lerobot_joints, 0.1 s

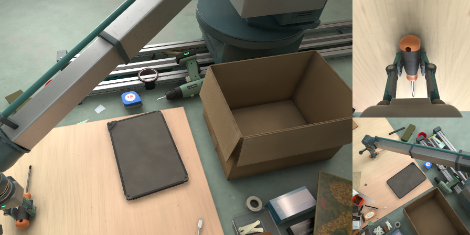R joints -34 73 288 288 0 -73 123, 872 552 25, 0 0 -100, 100 1 0, 32. Torso joints 66. Base. Camera 513 907 785, -14 -61 -78, -98 22 1
{"j1.pos": -33.8, "j2.pos": 72.9, "j3.pos": 287.7, "j4.pos": 287.7, "j5.pos": 0.2, "j6.pos": -72.8, "j7.pos": 123.0, "grip.pos": 33, "t1.pos": 65.8, "forward.pos": 0.0, "left.pos": 0.0, "turn_left.pos": 0.0}

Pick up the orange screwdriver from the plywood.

{"j1.pos": -33.9, "j2.pos": 72.9, "j3.pos": 287.7, "j4.pos": 287.7, "j5.pos": 0.2, "j6.pos": -72.8, "j7.pos": 123.0, "grip.pos": 0, "t1.pos": 65.8, "forward.pos": -0.2, "left.pos": 0.0, "turn_left.pos": 0.0}
